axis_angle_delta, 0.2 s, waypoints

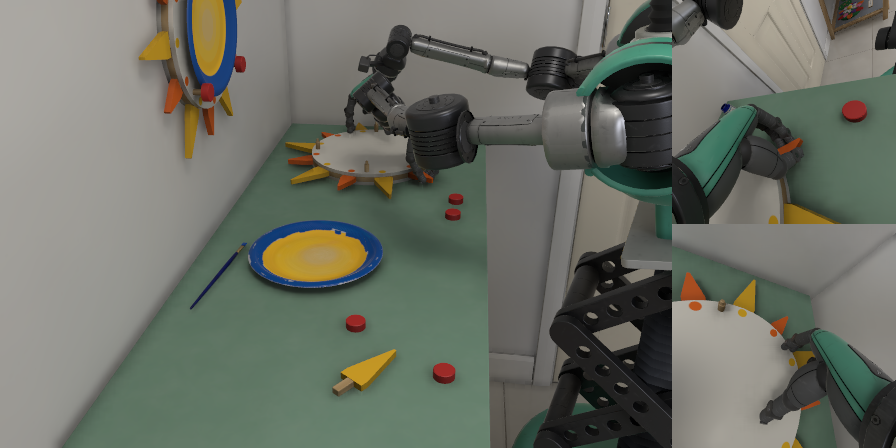R 688 -277 47, -14 3 -99, 96 -24 -14, 96, tips 15 -12 123, 24 97 127, 6 104 126, -10 40 66, -22 39 60. L 494 -140 18, -3 -3 -100, 57 82 -4, 10, tips 30 -33 122, 25 -57 125, 7 -59 124, -10 -43 56, -22 -42 51. Base. Camera 18 1131 603, 42 -78 -46, -89 -46 -3

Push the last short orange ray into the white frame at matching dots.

right position: 0.0 0.0 0.5; rotation: 0.56 0.61 0.56 0.9; gripper: 7.9; thumb: 0.0 0.0 0.0; index: -0.2 -0.6 0.1; middle: 0.3 -3.0 -0.2; ring: 0.0 0.0 0.0; little: 0.0 0.0 -0.1
left position: -0.2 0.0 0.1; rotation: -0.37 0.63 0.69 0.2; gripper: 1.1; thumb: -0.1 0.1 0.0; index: 0.0 -0.2 0.0; middle: 0.0 -0.2 0.0; ring: -0.1 0.0 0.0; little: 0.0 0.0 0.0
base: 0.0 0.0 0.0
